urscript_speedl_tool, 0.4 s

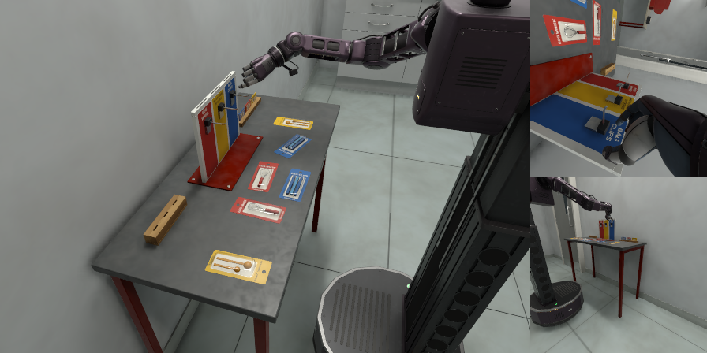R -74 453 1058, -80 54 25, -29 0 -96, 23, tips 12 15 104, 13 64 105, 5 36 62, -9 34 55, -18 33 50. Base. Camera 1459, -1 62 78, 100 1 0

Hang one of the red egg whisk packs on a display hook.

speedl(in_tool([0.001, 0.000, 0.001, 0.00, 0.00, 0.00]), a=5)
rq_move(144)
set_thumb([0.000, -0.027, 0.003])
set_index([0.006, 0.030, 0.004])
set_middle([-0.001, 0.014, 0.049])
set_ring([0.000, 0.000, 0.000])
set_little([0.000, 0.000, 0.000])
set_base([0.000, 0.000, 0.000])
